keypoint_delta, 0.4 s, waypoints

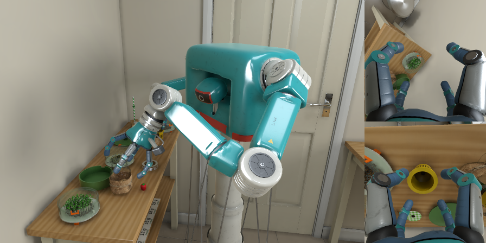R -140 569 1478, -1 100 0, -82 0 -58, 73, tips 0 -44 123, 42 0 123, 0 42 123, -42 0 123. L -161 367 665, -56 82 -12, -11 -21 -97, 93, tips 0 53 123, 54 0 124, 0 -54 124, -54 0 124. Base. Camera 1492, 0 35 94, 100 0 0

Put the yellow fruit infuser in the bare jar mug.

R497532506506500501499501496t500498500i503500500m500503500r497500500 L500500500499499496500501505t500500500i500500500m500500500r500500500 B500500500
